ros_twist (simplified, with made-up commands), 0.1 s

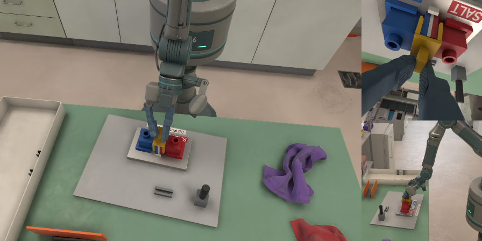R 590 -134 115, 58 -14 -81, 25 97 1, 11. Camera 970 -149 760, -56 9 -83, 6 100 7

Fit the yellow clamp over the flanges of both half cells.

twist: {linear: {x: 0.001, y: 0.000, z: -0.019}, angular: {x: 0.00, y: 0.00, z: 0.00}}
gripper: {position: 0.030}
